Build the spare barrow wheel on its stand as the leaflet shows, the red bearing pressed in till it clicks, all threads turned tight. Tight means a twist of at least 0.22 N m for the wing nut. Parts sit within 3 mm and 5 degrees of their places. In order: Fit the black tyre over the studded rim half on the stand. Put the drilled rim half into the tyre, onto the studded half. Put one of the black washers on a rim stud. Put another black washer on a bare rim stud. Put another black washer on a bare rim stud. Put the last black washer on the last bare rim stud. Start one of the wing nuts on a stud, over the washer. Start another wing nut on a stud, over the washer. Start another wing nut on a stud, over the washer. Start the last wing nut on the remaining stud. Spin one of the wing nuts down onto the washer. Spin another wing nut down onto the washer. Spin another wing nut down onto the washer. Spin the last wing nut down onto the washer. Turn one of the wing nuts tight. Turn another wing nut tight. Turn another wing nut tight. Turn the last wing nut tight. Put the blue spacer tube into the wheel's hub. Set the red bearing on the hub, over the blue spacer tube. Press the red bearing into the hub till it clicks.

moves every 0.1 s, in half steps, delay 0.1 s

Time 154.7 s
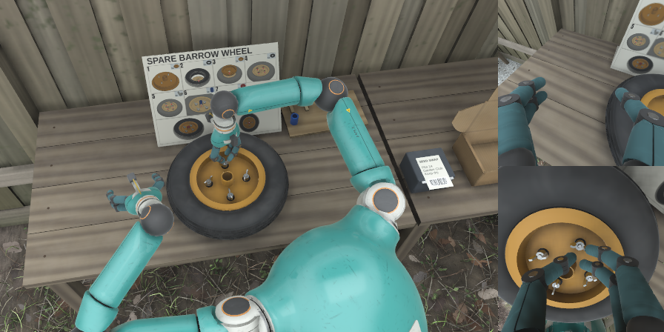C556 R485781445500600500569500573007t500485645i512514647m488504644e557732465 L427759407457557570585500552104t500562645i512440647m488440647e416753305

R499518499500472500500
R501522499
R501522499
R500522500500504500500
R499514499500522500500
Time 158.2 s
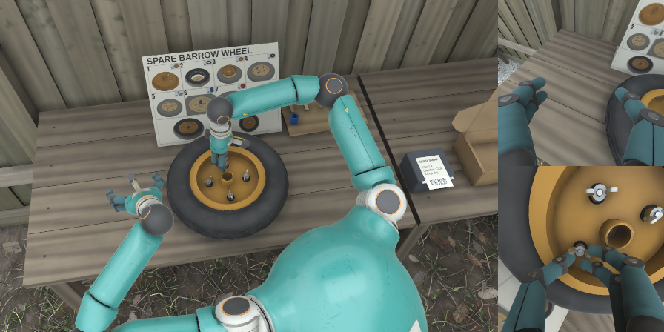C556 R482787446500600500474500403011t500483646i512519646m488504644e555725461 L427759407457557570585500552104t500562645i512440647m488440647e416753305

R503500503499542499500t500504499
R503500503500554500500t500505498i500494500
R501498501500558500500t500505498i500493500
R503498500500558500500i500492500
R503500500500558500500i500493500
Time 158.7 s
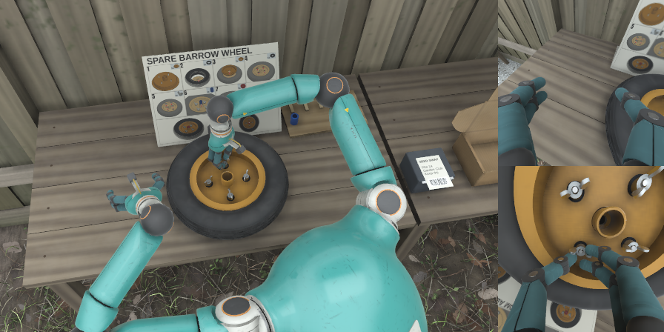C556 R483787447500600500433500426005t500486645i512512647m488504644e556723461 L427759407457557570585500552104t500562645i512440647m488440647e416753305

R501500501500554500500t500502499i500496500e503486494
R500498500500544500500t500501500i500501499
R500498500500526500500t500499500i500505498
hold
hold
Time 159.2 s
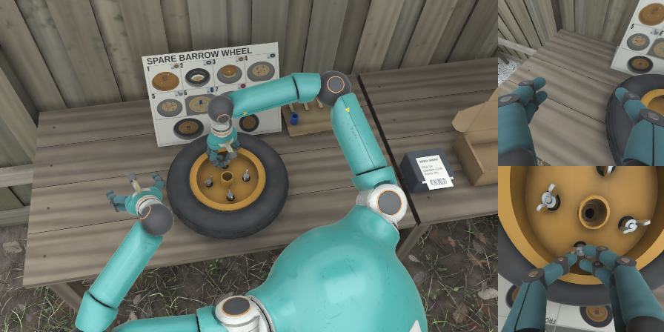C556 R483787447500600500413500451006t500485645i512513646m488504644e556721460 L427759407457557570585500552104t500562645i512440647m488440647e416753305

Rt500499500i500502501
R501500499500496500500t500499501i500502502
R499496499500482500500t500499501i500500501
R499490499500468500500
R499478499500466500500
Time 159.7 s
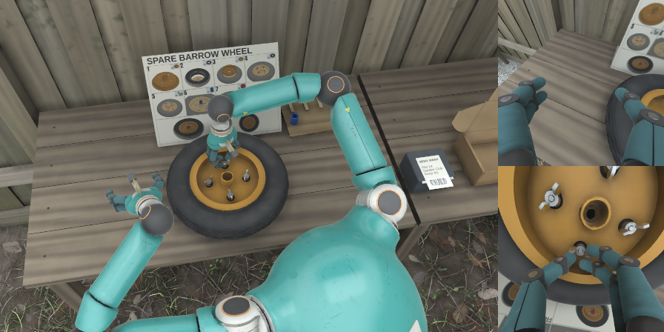C556 R483786447500600500420500440009t500484646i512515647m488504644e556721460 L427759407457557570585500552104t500562645i512440647m488440647e416753305

R500470500500466500500
R501478499500446500500
R503492497500422500500
R503500500500408500500
R503500500500402500500e503510506
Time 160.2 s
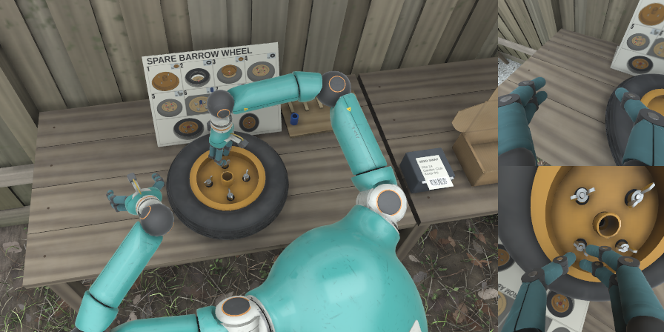C556 R483782447500600500466500406009t500484646i512515647m488504644e557723461 L427759407457557570585500552104t500562645i512440647m488440647e416753305

R504500499501402501500
R504498499501402501500
R504500499501402499500
R503500497501402499500
R503500497500402500500
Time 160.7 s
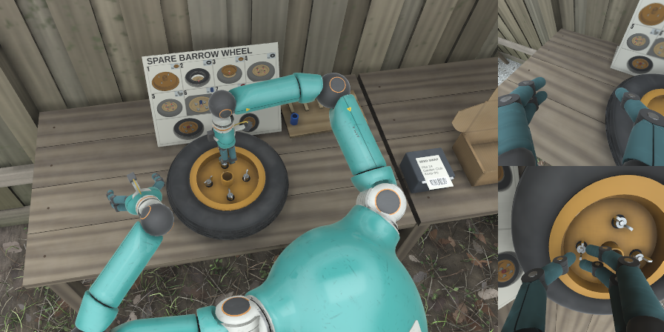C556 R484782446500600500555500416009t500484646i512515647m488504644e557726463 L427759407457557570585500552104t500562645i512440647m488440647e416753305

R504498499500402500500
R504500499500402500500e501508504
R504498499500402500500
R503498497500402500500
R504500499500402500500
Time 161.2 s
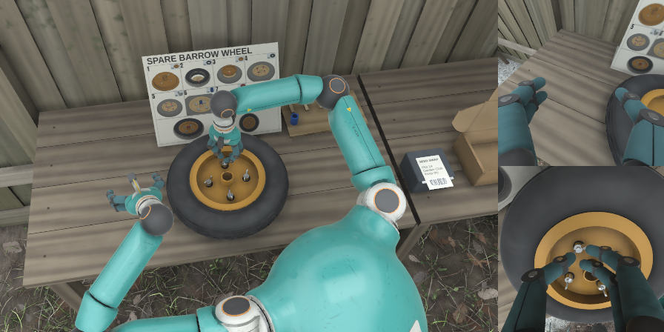C556 R485781446500600500600500493009t500484646i512515647m488504644e557730464 L427759407457557570585500552104t500562645i512440647m488440647e416752305

R503500500501402501500
R503500500501406501500
R504498499500416500500
R503500497500432500500
R501500499500454500500e503498500
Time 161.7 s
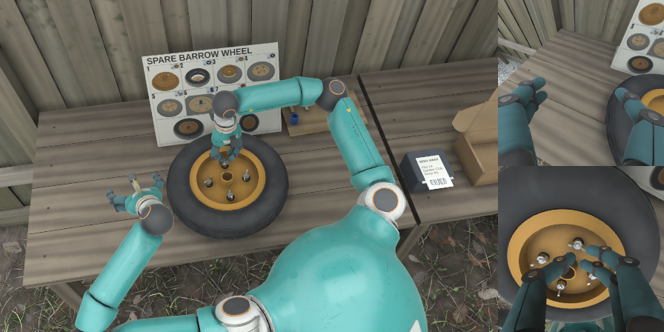C556 R486781445500600500574500567009t500484646i512515647m488504644e557733466 L427759407457557570585500552104t500562645i512440647m488440647e416752305

R500500500500472500500
hold
hold
R500500500
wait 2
R494504497500512500500
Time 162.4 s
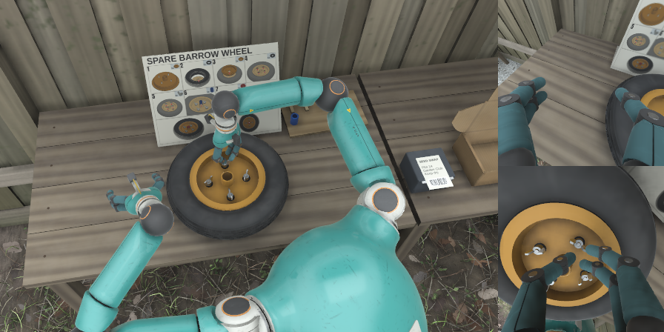C556 R486781445500600500566500576009t500484646i512515647m488504644e557733465 L427759407457557570585500552104t500562645i512440647m488440647e416753305

R490510496500522500500
R493518499500516500500
R497522500
R500522500
R501520499500506500500
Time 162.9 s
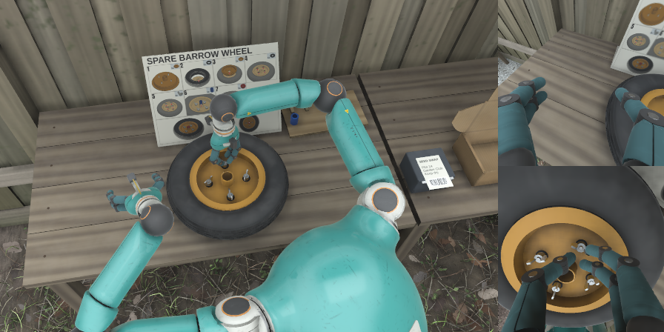C556 R485785445500600500573500568009t500484646i512515647m488504644e556735466 L427759407457557570585500552104t500562645i512440647m488440647e416753305

R499514499500540500500
R496506499500574500500
R494500497500590500500
R496500499500586500500t500501499
R499500499500554500500i500499500
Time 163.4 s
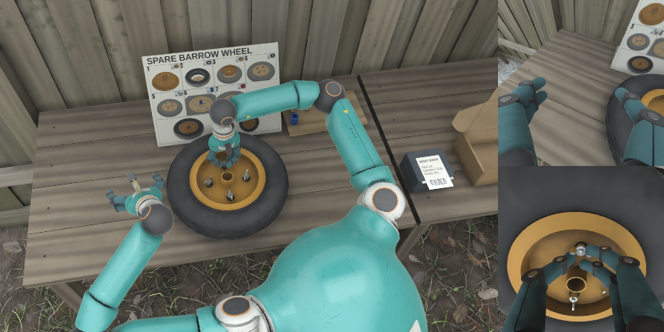C556 R484787445500600500598500521009t500484646i512515647m488504644e556734465 L427759407457557570585500552104t500562645i512440647m488440647e416753305

R499498499500520500500t500502498
hold
R500500500t500503499
R500500500500504500500i500498499
R500500500500522500500
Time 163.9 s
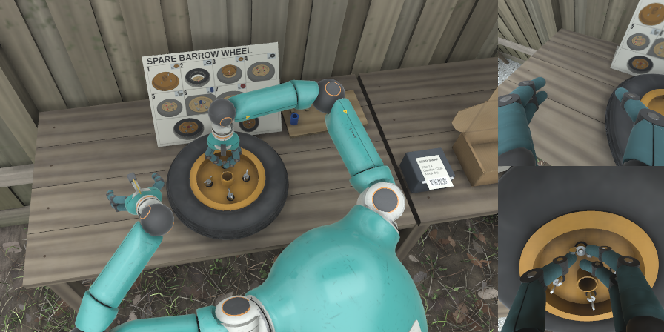C556 R484787444500600500600500505007t500485645i512515647m488504644e555734465 L427759407457557570585500552104t500562645i512440647m488440647e416753305

R497500500500542500500e497486494
R497500500500554500500
R497498500500560500500
R497500500499562501500
R497500500499562501500
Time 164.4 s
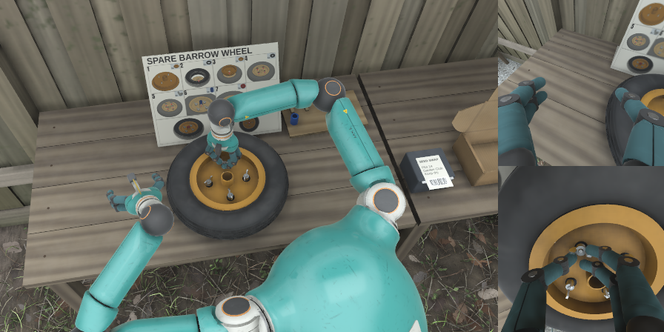C556 R483787445500600500592500461007t500485645i512515647m488504644e555731464 L427759407457557570585500552104t500562645i512440647m488440647e416753305

R497498500499556499500t500498501i500499500
R497500500499546499500
R499500501500526500500t500497502
hold
R499500499500502500500i500501500
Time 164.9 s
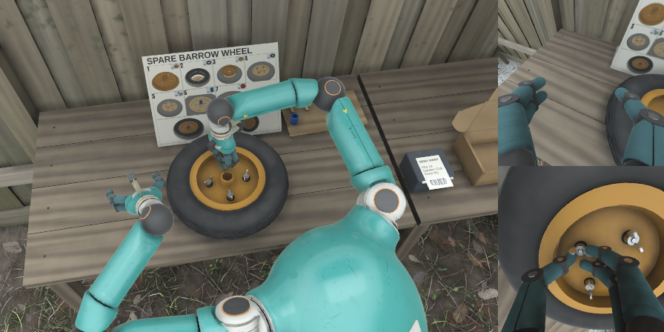C556 R483787445500600500571500429008t500484646i512514647m488504644e555730463 L427759407457557570585500552104t500562645i512440647m488440647e416753305

hold
hold
R499500501500536500500
R497500503500574500500
R499500504500588500500e501480493
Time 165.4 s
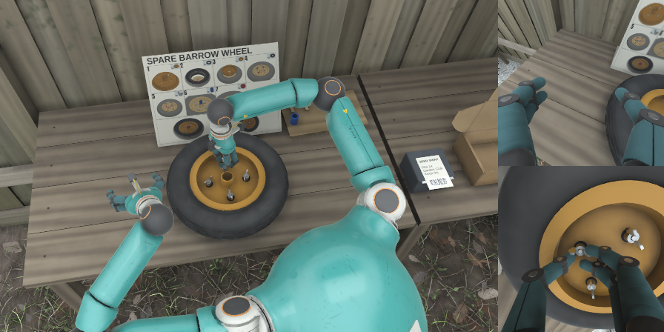C556 R482787445500600500557500418009t500483647i512515647m488504644e555729463 L427759407457557570585500552104t500562645i512440647m488440647e416753305

R499500504500584500500t500502498
R500500503500554500500t500503497
Rt500504496
R500498500t500504497i500500501
Rt500505498
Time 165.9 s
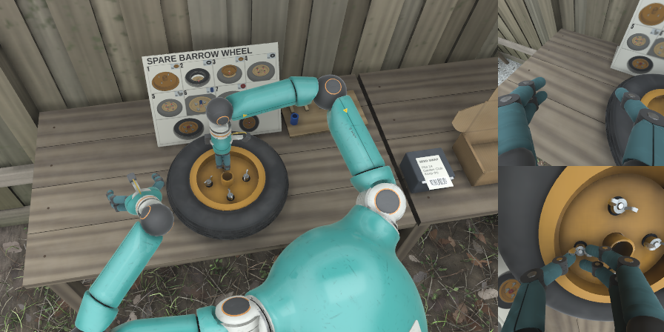C556 R482788446500600500513500401009t500484645i512515646m488504644e555727462 L427759407457557570585500552104t500562645i512440647m488440647e416753305

R500498500500510500500t500505499
R501498501500548500500
R501498504500580500500
R500498503500562500500
Rt500501501i500500499
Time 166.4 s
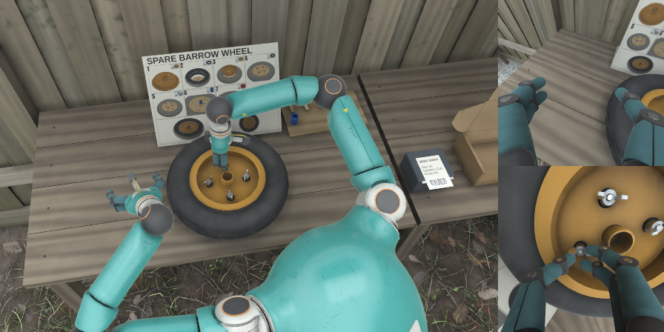C556 R482787446500600500478500403008t500484645i512515647m488504644e555726462 L426759407457557570585500552104t500562645i512440647m488440647e416753305

R501498499
Ri500499498
R501498499501500501500t500502500i500499498
R501496499500486500500t500502499
R500490497500472500500
